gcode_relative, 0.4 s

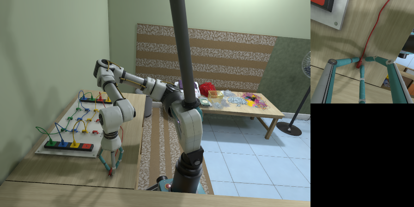R 456 90 17, 0 0 -100, -92 40 0, 23, tips 0 -18 200, 16 9 199, -16 9 199. Base. Camera 465 718 732, -25 -83 -49, -97 24 8

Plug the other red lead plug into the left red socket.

G91 G1 X0.2 Y0.1 Z-1.6 A0.0 B0.0 C0.0 S22.2
M100 (thumb) 0.0 2.3 0.0
M100 (middle) 1.0 -0.5 0.0
